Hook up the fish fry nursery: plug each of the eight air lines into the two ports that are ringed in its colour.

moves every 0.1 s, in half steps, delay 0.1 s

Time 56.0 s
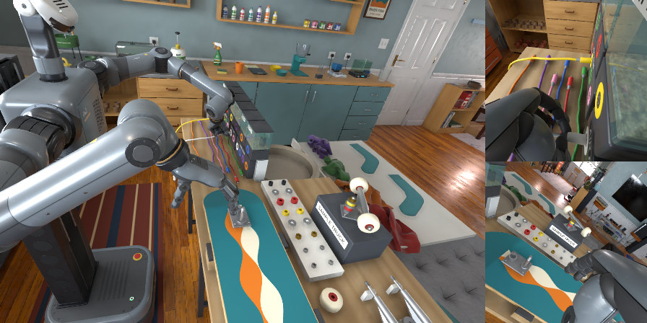C534 R489598353500600500598500521096t517487622i529606623m506607625r482607621e399592309 L496649523554583515566469432000t514461605i525445609m506455564r486458557e420577543

L502502499
L496502498
R503504500 L494502499
L493502498
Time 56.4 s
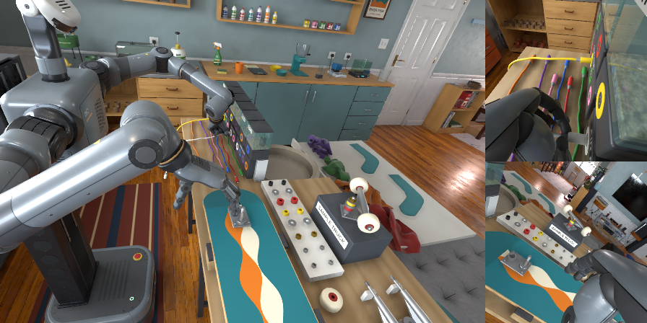C534 R490599353500600500598500521096t517487622i529606623m506607625r482607621e398592309 L495649523555582514566468432000t514461606i525446610m506455564r487458557e419576543

hold
R500502503 L496502498
hold
L496502498i499513492r500499500
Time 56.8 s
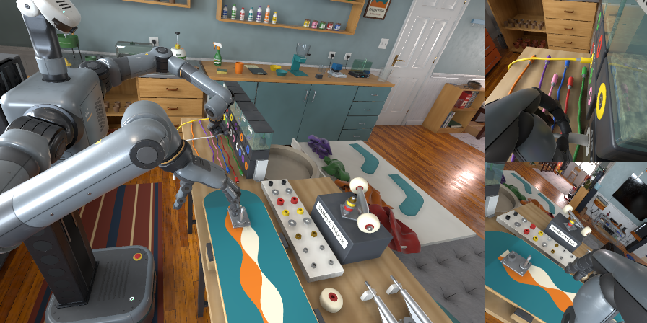C534 R490599353500600500598500521096t517487622i529606623m506607625r482607621e398592309 L495649523555582514566468432000t515462606i525446610m506455564r487458557e419576544

hold
hold
hold
hold
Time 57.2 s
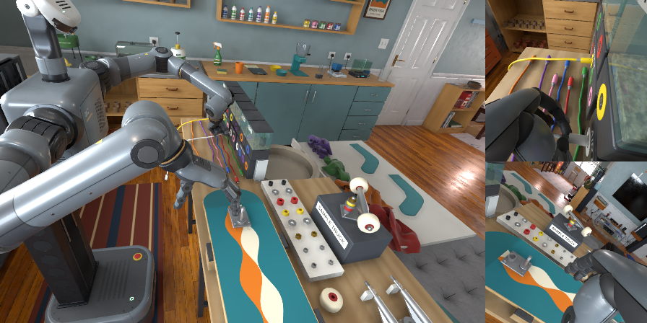C534 R490599353500600500598500521096t517487622i529606623m506607625r482607621e398592309 L495649523555582514566468432000t515462606i524447610m506455564r486457556e419576544

R498500497 L498502497
hold
hold
hold
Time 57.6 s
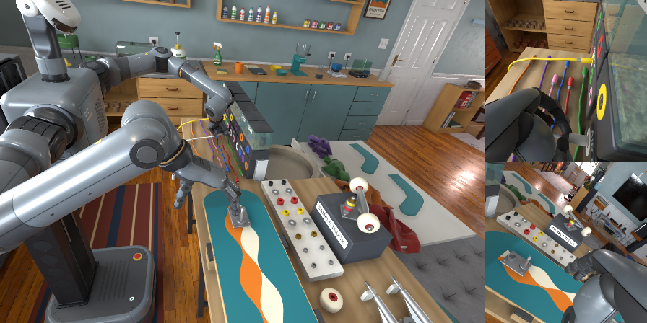C534 R490598353500600500598500521096t517487622i529606623m506607625r482607621e398592309 L495649523555582514566468432000t515462606i524447610m506455564r486457556e419576544

hold
hold
L496502498
hold
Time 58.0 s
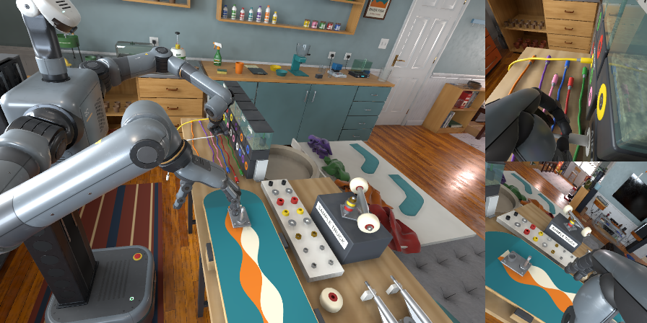C534 R490599353500600500598500521096t517487622i529606623m506607625r482607621e398592309 L495649523555582514566468432000t515462606i524447610m506455564r486457556e419576544

hold
hold
hold
hold
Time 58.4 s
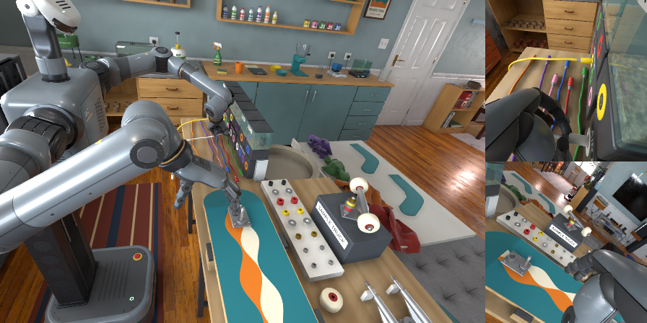C534 R490599353500600500598500521096t517487622i529606623m506607625r482607621e398592309 L495649523555582514566468432000t515462606i524447610m506455564r486457556e419576544

hold
hold
hold
hold
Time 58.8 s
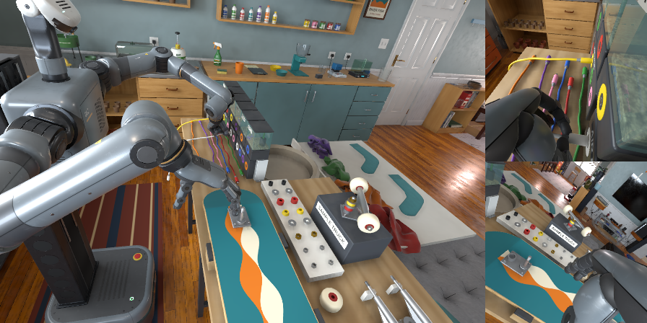C534 R490599353500600500598500521096t517487622i529606623m506607625r482607621e398592309 L495649523555582514566468432000t515462606i524447610m506455564r486457556e419576544

hold
hold
hold
hold
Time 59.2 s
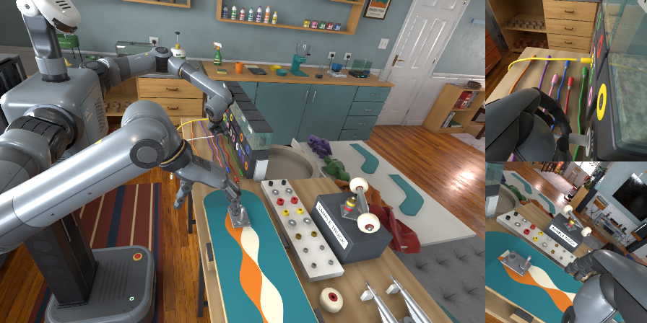C534 R490598353500600500598500521096t517487622i529606623m506607625r482607621e398592309 L495649523555582514566468432000t515462606i524447610m506455564r486457556e419576544

hold
hold
hold
hold
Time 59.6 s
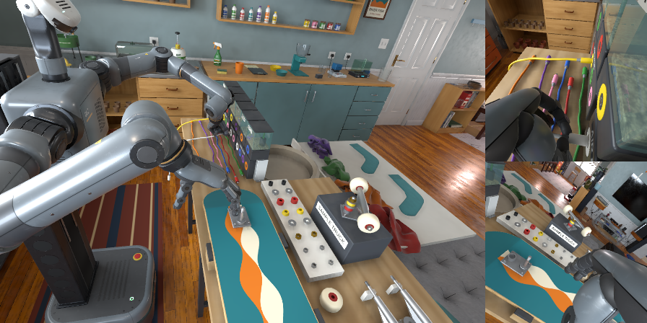C534 R490599353500600500598500521096t517487622i529606623m506607625r482607621e398592309 L495649523555582514566468432000t515462606i524447610m506455564r486457556e419576544

hold
hold
hold
hold
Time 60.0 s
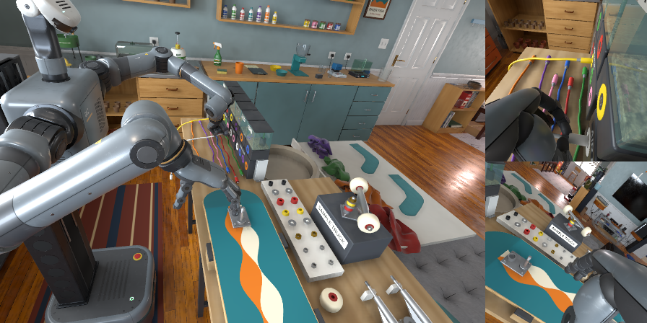C534 R490599353500600500598500521096t517487622i529606623m506607625r482607621e398592309 L495649523555582514566468432000t515462606i524447610m506455564r486457556e419576544

hold
hold
hold
hold
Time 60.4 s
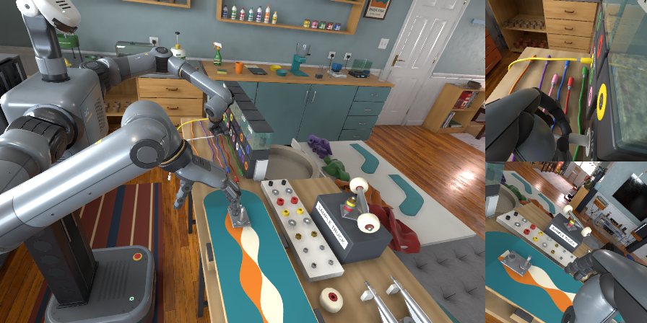C534 R490599353500600500598500521096t517487622i529606623m506607625r482607621e398592309 L495649523555582514566468432000t515462606i524447610m506455564r486457556e419576544

hold
hold
hold
hold
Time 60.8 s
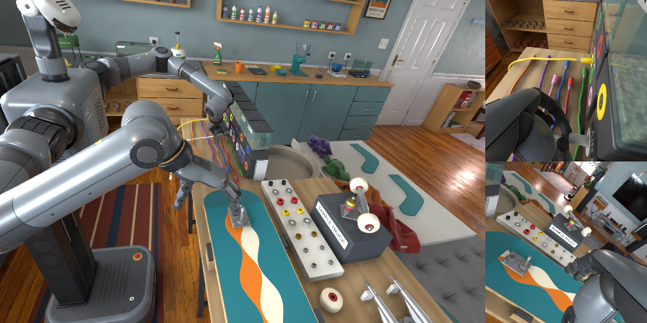C534 R490599353500600500598500521096t517487622i529606623m506607625r482607621e398592309 L495649523555582514566468432000t515462606i524447610m506455564r486457556e419576544

hold
L500502497t504490496
L503500498t504494497i500507494m500501502r500501503
L502494499t503503500i500497497m500501507r500501505
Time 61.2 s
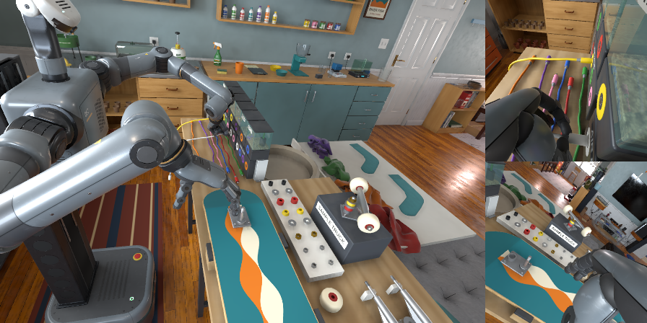C534 R490598353500600500598500521096t517487622i529606623m506607625r482607621e398592309 L495649523555583514566468432000t515462606i524447610m506455564r486457556e419576544

L498484497t503508502i501491499m500500508r500502509
L483470495t503509502i501491499m500499507r500502509
L468460495t503508501i501492500m500500505r500501507
L457454491501502502500t500503500i500497500r500500503
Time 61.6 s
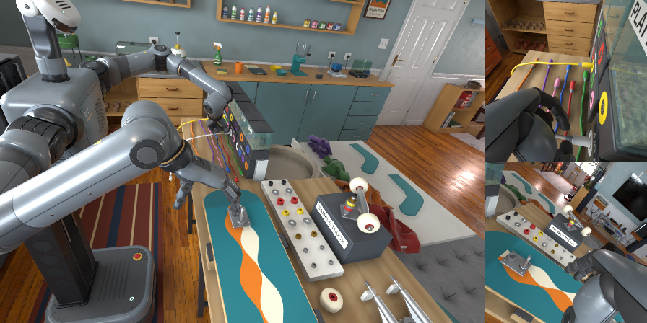C534 R490599353500600500598500521096t517487622i529606623m506607625r482607621e398592309 L494646522555582514566468431004t517468608i525439609m506456572r487460565e418574544

L452454484502506503500t499500500r500499500
L455458475504514505500t499499500i500501500r500500499
L460466465505520506500
L470476455507530509500
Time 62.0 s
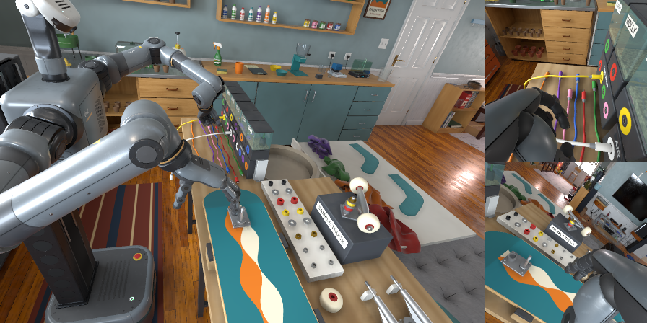C534 R490598353500600500598500521096t517487622i529606623m506607625r482607621e398592309 L484635519554583512562470427008t517471608i525436609m506456575r487459567e411569548

L482484448510540513500e503476490
L491490443511546514500e510476484
L496496440511550514500
L500500439511552514500
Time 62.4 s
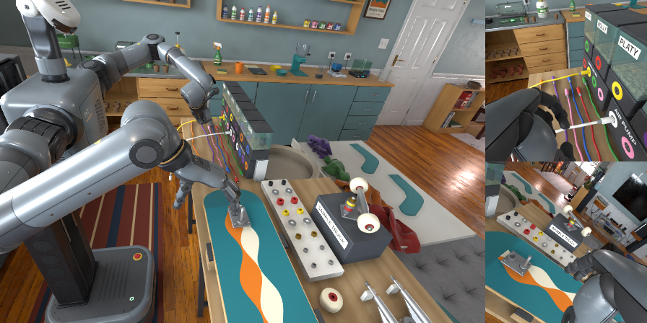C534 R490598353500600500598500521096t517487622i529606623m506607625r482607621e399592309 L479631506549587502537482409008t517471608i525437609m506456575r487460567e412564546

L503500439511552514500
L510504439511552514500
L517506435511552514500
L526510433512552516500
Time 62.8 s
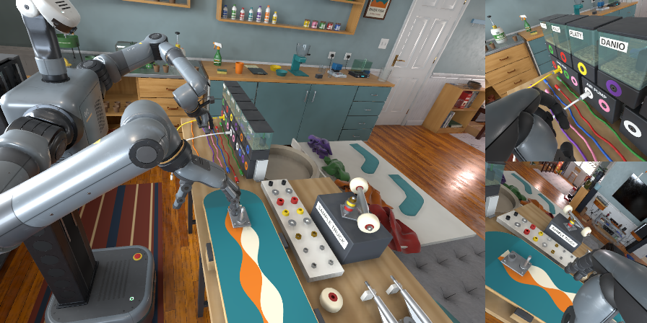C534 R490598353500600500598500521096t517487622i529606623m506607625r482607621e399592309 L479631494539592493504491400008t517471608i525437609m506456575r487460567e416563542

L532514434511552514500
L533516433513552513500
L536516433513550513500
L538520432510550513500
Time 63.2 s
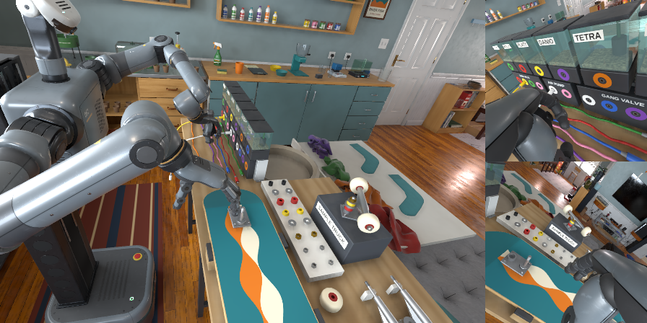C534 R490598353500600500598500521096t517487622i529606623m506607625r482607621e399592309 L486634477523597490461500408008t517471608i525437609m506456575r487460567e424563534

L539524433510550513500
L540530435510548513500
L540538438509542511500
L537552447506532508500
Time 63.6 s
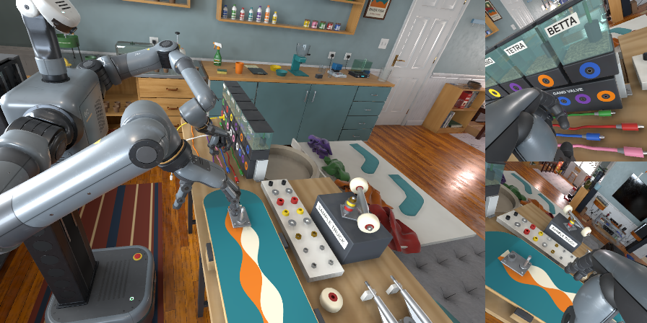C534 R490598353500600500598500521096t517487622i529606623m506607625r482607621e399592309 L493638464511599491434501425008t517471608i525437609m506456575r487460567e431565524

L532560460504522505500
L523550474501512502500
L514532486500506500500
L506516495
